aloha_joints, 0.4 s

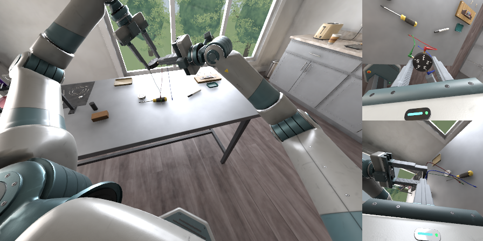R joints 77 -2 -58 90 -113 50 -103, 604 337 1195, 20 93 -31, 27 -35 -90, 0. L joints 96 63 -61 93 104 -98 100, 618 394 1177, 27 -35 -90, 84 -37 40, 60. Torso joints 671. Camera 130 36 1397, 63 28 -72, 40 -92 0
[1.668, 1.091, -1.066, 1.629, 1.807, -1.715, 1.740, 0.46, 1.346, -0.043, -1.014, 1.574, -1.980, 0.866, -1.793, 0.00, 0.671]

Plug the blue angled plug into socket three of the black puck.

[1.668, 1.091, -1.065, 1.630, 1.810, -1.714, 1.740, 0.39, 1.345, -0.068, -1.024, 1.542, -1.989, 0.852, -1.801, 0.00, 0.671]
